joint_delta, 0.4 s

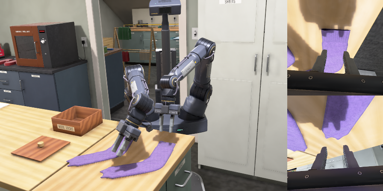R joints -18 60 -17 43 -42 68 76, 723 -237 88, 34 -51 -79, 83 56 0, 36. L joints -31 38 3 86 -30 50 28, 526 -31 85, 32 -12 -94, 34 94 0, 36. Torso joints 453. Base. Camera 1780 -55 671, -95 -5 -31, -4 100 -6

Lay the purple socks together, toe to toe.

R518519501482502489494500 L497521489496495484519500 B500500500
